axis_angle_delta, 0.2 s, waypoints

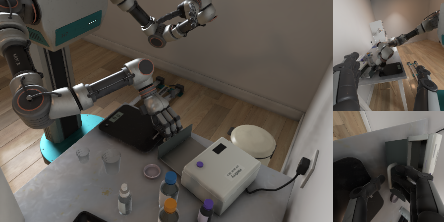R 663 -167 793, 67 -17 -72, 70 -18 69, 13, tips 0 -17 145, 23 25 146, 0 15 147, -23 16 146. L 479 165 1041, 3 -100 -7, -95 -1 -31, 126, tips 0 76 145, 23 -74 147, 0 -74 147, -23 -74 147. Camera 985 -806 1495, -36 68 -64, 86 51 6

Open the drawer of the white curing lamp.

right position: -0.7 0.1 1.0; gripper: 1.3; thumb: 0.0 0.0 -0.1; index: 0.0 0.1 0.1; middle: 0.0 0.0 0.0; ring: 0.0 -0.1 0.0
left position: 0.0 0.0 0.0
